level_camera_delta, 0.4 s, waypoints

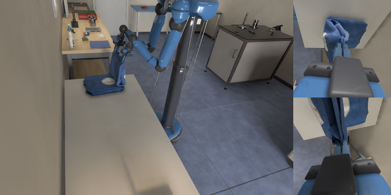R -225 749 1695, -31 95 -10, -86 -32 -39, 8. L -134 749 1500, -34 94 -2, -86 -32 -41, 8. Base. Camera 1061, 6 60 80, 99 -10 0

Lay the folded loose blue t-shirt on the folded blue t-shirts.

R496500498500500499497 L495501499500500500497 B500500500
